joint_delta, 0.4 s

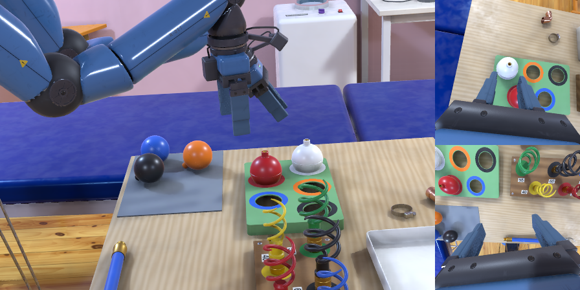R joints -28 33 80 1 -112 -162, 556 40 1066, 1 2 -100, 18 -98 -1, 94. L joints 16 20 77 12 -65 157, 663 337 964, 55 -4 -83, -8 -100 -1, 41. Torso joints 815. Camera 531 -1161 1513, -1 92 -38, 100 -2 -8

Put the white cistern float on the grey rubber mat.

R500499501500499500500 L488536404508570496500
